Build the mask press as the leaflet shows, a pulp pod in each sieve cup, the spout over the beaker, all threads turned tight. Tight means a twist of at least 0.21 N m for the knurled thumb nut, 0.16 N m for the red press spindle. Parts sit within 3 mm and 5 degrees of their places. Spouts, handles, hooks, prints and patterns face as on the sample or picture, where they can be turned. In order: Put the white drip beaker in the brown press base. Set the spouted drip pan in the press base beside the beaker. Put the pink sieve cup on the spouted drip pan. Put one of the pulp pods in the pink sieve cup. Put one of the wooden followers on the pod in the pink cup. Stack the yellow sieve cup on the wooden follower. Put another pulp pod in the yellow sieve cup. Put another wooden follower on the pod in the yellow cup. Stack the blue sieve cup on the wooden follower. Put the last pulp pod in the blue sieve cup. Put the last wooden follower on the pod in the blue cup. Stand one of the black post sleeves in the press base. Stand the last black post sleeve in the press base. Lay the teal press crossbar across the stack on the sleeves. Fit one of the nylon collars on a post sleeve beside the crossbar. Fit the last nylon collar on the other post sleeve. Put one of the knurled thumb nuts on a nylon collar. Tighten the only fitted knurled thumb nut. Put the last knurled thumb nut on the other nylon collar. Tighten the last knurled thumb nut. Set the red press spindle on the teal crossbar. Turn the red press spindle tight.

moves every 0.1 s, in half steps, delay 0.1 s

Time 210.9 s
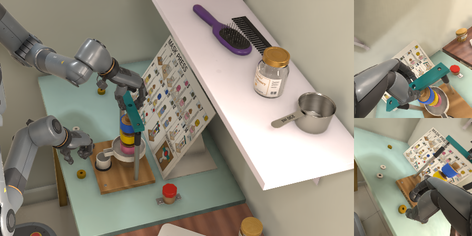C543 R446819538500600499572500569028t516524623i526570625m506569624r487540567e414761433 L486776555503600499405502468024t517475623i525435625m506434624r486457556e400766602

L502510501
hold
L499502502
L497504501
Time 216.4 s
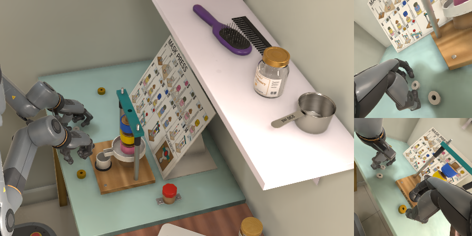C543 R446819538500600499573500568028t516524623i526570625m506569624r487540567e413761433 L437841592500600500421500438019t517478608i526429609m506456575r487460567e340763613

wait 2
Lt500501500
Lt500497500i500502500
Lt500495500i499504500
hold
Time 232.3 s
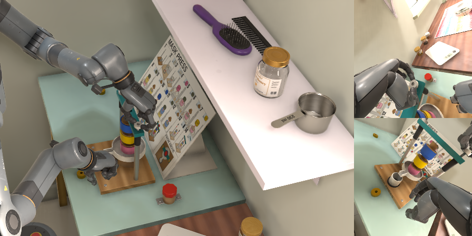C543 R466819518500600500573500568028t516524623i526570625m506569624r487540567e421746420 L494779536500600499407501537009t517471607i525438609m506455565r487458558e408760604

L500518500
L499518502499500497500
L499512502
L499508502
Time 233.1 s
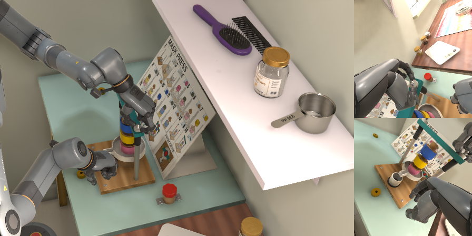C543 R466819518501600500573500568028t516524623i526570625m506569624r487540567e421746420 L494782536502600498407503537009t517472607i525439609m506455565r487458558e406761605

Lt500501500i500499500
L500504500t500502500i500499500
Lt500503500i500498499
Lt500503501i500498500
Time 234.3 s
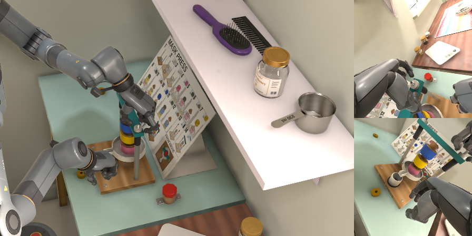C543 R466819518500600500573500568028t516524623i526570625m506569624r487540567e421746420 L494781536502600498407502537026t517483608i526426609m506456574r487459566e407761605

L500462500t500495499m500500497r500500497
L500476500t500499500i500499500m500500502r500500501
Lt500499500i500501500m500500502r500500502
Li500498501m500500503r500500503
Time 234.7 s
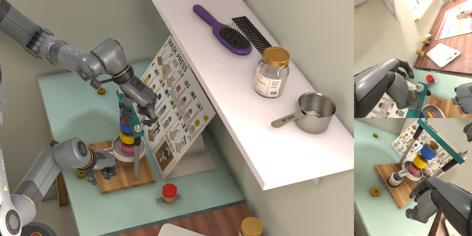C543 R466819518501600500573500568028t516524623i526570625m506569624r487540567e421746420 L494774536502600498407503537019t517479607i526430608m506457573r487460565e409760605

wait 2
Lt500503504i500496505m500500505
Lt499511512i501485513m500498519
Lt499523516i502473515m500471543
Lt500528511i503469508m500445544
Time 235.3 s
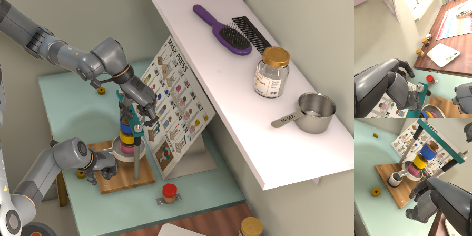C543 R466819518501600500573500568028t516524623i526570625m506569624r487540567e421746420 L494774536502600498407503537025t517481612i526424615m506457581r487460567e409759605

Lt501523504i502481502m500447530
Lt501514499m500465508
Li500499500m500484500
Lt500503499i500499500m500490499
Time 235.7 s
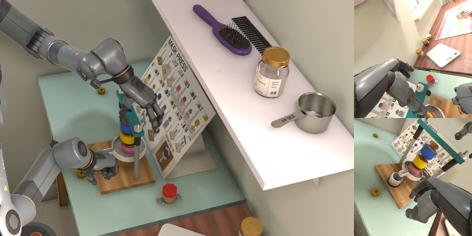C543 R466819519500600500573500568028t516524623i526570625m506569624r487540567e421746420 L494774536502600498407503537095t517510623i529395624m506403626r487460567e409760605

hold
L499496502t500497501i499508501m500505500
L498482506504498501500t500491502i499511501m500512500
L494474519504494501500t500485502i499512501
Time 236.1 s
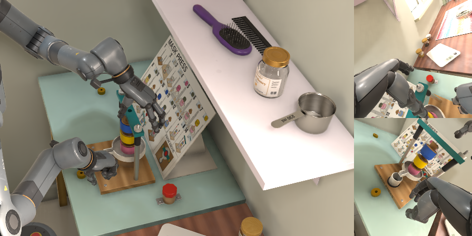C543 R466819519500600500573500568028t516524623i526570625m506569624r487540567e421746420 L494774536502600498407503537096t517513622i529394624m506394625r487460567e409759605

L483478549502488501500t500489501i499512500m500511500e484498528
L472488581502482501500t500489500i499512500m500512500
L465492598500478500500t500491500i499511500m500512500
L464494602499478502500t500490500i499511500m500512500
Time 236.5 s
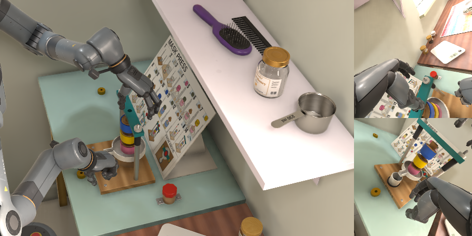C543 R466819518500600500573500568028t516524623i526570625m506569624r487540567e421746420 L490769546502600500404501529071t517498624i527412625m506410625r487460567e406759610

L466496601501476503500t500490500i499511500m500512500
L467500599502476501500t500491500i500505500m500505500
L467508594502474501500t500491500i500504500m500505500
L466518592502474501500t500499499i500503499m500502499r500500499
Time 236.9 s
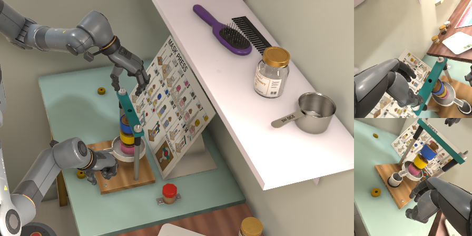C543 R466819519500600500573500568028t516524623i526570625m506569624r487540567e421746420 L483768568501600500401501512046t517486624i526425625m506424625r487460567e393761619

L466528590500472500500i500501500m500501500r500500499
L470538585500470500500t500498500i500501500m500501500r500501500
L472550581502468501500t500496500i500501500m500501500r500501500
L471558577502466501500t500499500i500501500m500501500r500500501
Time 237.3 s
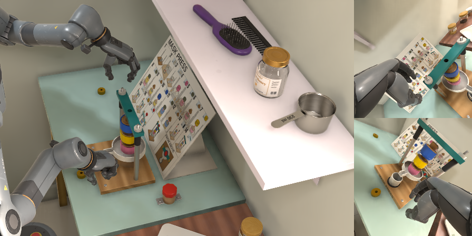C543 R466819519500600500573500568028t516524623i526570625m506569624r487540567e421746420 L476774587501600500400501491042t517484623i526426625m506426625r487460566e377762623

L470566576500464500500t500499500m500501500
L470570574500464500500t500499500i500499500
L471572572502464501500e447500492
L473572573502464501500
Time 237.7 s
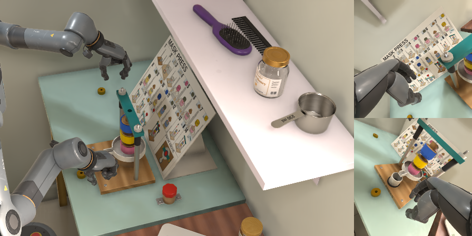C543 R466819518500600500573500568028t516524623i526570625m506569624r487540567e421746420 L470787604501600500406501466038t517481624i526427625m506427625r487460567e362763622

L473572573500464500500m500499500
L471572572500464500500
L471572572502464501500
L471572572502466501500
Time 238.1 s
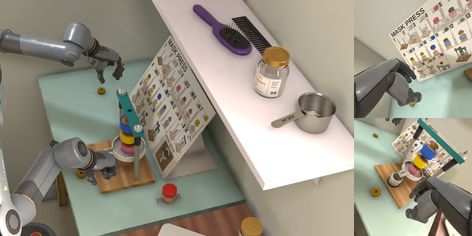C543 R466819519500600500573500568028t516524623i526570625m506569624r487540567e421746420 L464803620501600500418501442038t517480624i526426625m506426625r487460567e353764619

L473572573501466498500
L474572571501464498500e493508484
L473570567502466501500
L477562558502472501500
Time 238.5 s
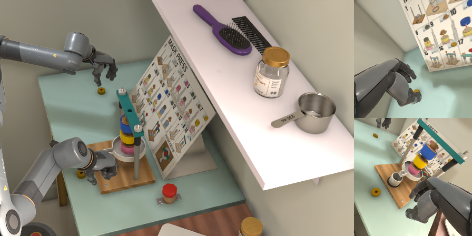C543 R466819519501600500573500568028t516524623i526570625m506569624r487540567e421746420 L458819635501600500436501423038t517480624i526426625m506426625r487460567e350766615

L487552533500484500500
L495538513500494500500
L499518504
L500504500
